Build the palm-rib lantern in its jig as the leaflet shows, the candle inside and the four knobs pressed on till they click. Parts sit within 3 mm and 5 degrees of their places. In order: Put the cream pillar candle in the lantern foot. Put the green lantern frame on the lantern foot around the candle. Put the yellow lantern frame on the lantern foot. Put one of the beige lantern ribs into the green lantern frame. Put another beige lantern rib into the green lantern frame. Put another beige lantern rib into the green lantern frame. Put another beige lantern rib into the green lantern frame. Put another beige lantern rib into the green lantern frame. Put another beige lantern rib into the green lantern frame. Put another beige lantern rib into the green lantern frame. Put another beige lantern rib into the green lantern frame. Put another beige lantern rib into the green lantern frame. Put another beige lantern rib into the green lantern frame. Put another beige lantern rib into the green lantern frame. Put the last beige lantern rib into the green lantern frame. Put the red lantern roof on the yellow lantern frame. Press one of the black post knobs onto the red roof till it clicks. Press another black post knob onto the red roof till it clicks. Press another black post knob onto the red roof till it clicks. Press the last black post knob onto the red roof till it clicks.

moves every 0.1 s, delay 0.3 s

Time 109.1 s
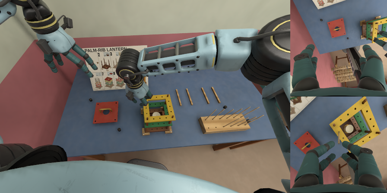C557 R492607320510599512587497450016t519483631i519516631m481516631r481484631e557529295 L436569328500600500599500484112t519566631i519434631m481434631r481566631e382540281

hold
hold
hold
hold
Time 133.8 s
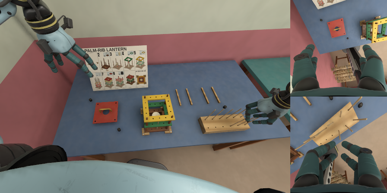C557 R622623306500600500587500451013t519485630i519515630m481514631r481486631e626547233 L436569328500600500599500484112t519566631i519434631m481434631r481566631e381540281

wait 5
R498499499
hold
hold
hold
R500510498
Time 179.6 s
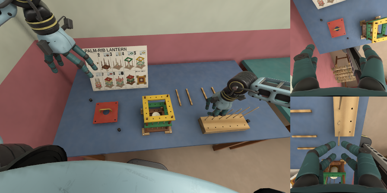C557 R585633320500600500509500400012t519486631i519514631m481514631r481486631e619545260 L436569328500600500599500484112t519566631i519434631m481434631r481566631e381541281

Rt500504500i500494500m500495500r500505500
Rt500499500i500499500m500495500r500505500
Rt500501499i500497498m500498499r500501499
R502500498
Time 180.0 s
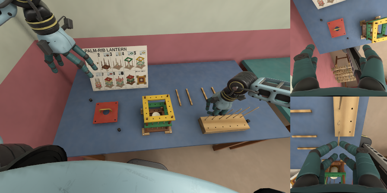C557 R585633320500600500509500400003t519490631i519509631m481509631r481491631e619545259 L436569328500600500599500484112t519566631i519434631m481434631r481566631e381541281

Rt500504499i500495498m500497498r500503498
R503499498i500496499r500503499
hold
hold
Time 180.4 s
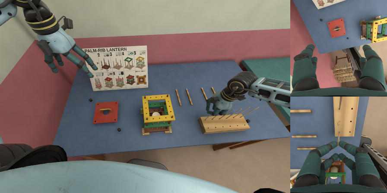C557 R585633320500600500509500400002t518490631i519508631m481507631r481492631e619545259 L436569328500600500599500484112t519566631i519434631m481434631r481566631e381541281

Ri500495498
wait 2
R500494499
R500487498
R501478498
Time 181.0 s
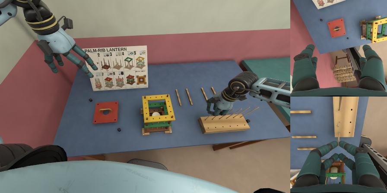C557 R586633320500600500509500400001t518491631i519508632m481507631r481493631e619545259 L436569328500600500599500484112t519566631i519434631m481434631r481566631e381541281

R499470498
R492460499
R482452500
R468450501
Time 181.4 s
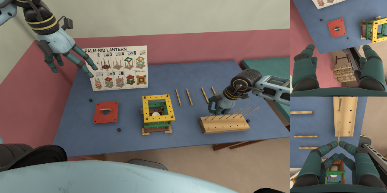C557 R586629320500600501509501400001t518491631i519508632m481507631r481493631e620544258 L436569328500600500599500484112t519566631i519434631m481434631r481566631e381541281

R456454501
R446458501e483479526
R441461502e478477531
R439462502
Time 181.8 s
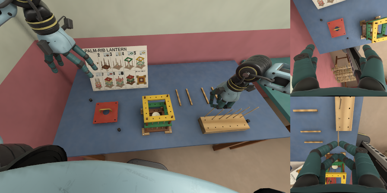C557 R579614320500600501509501400001t518491631i519508632m481507631r481493631e620540257 L436569328500600500599500484112t519566631i519434631m481434631r481566631e381541281

R439462502
R439462501
R439463501
R438465502
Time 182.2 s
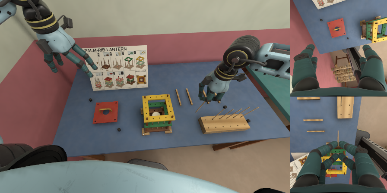C557 R561600321501600501509501400001t518491631i519508632m481507631r481493631e614533265 L436569328500600500599500484112t519566631i519434631m481434631r481566631e382540281

R438468502e459480529
R445475501
R456482500
R474489500
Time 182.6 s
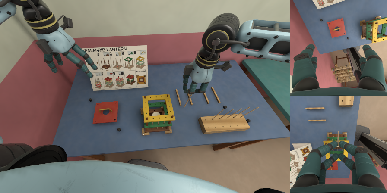C557 R541588322501600501509501400001t518491631i519508632m481507631r481493631e604526275 L436569328500600500599500484112t519566631i519434631m481434631r481566631e382540281

R488494499
hold
hold
hold
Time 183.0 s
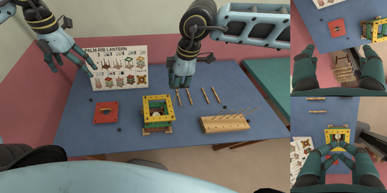C557 R527583322501600500509500400001t518491631i519508632m481507631r481493631e593521282 L436569328500600500599500484112t519566631i519434631m481434631r481566631e382540281

hold
hold
hold
hold
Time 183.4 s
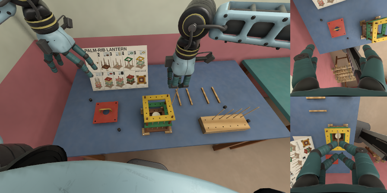C557 R526582322500600500509500400001t518491631i519508632m481507631r481493631e592521282 L436569328500600500599500484112t519566631i519434631m481434631r481566631e382540281

hold
hold
hold
R502500499
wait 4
R501504498499500500500
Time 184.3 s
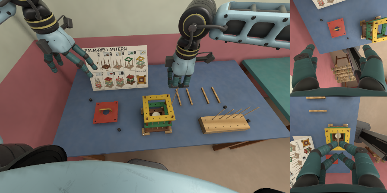C557 R527582322500600500509500400001t518491631i519508632m481507631r481493631e592521282 L436569328500600500599500484112t519566631i519434631m481434631r481566631e382540281

R501509498498500500500
R501512498497500500500
R501511499
R501508499
hold
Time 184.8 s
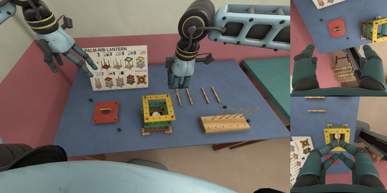C557 R527584322500600499509499400001t518491631i519508632m481507631r481493631e592522283 L436569328500600500599500484112t519566631i519434631m481434631r481566631e382540281

R501501498
hold
hold
hold
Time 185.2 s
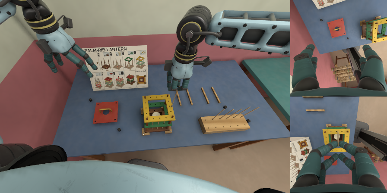C557 R527587322500600497509497400001t518491631i519508632m481507631r481493631e592523283 L436569328500600500599500484112t519566631i519434631m481434631r481566631e382540281

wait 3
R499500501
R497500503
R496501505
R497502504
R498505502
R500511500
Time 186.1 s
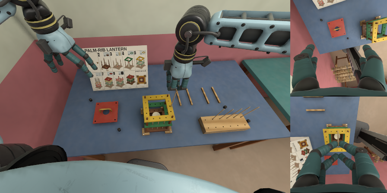C557 R526587323500600497509497400001t518491631i519508632m481507631r481493631e591524284 L436569328500600500599500484112t519566631i519434631m481434631r481566631e382540281

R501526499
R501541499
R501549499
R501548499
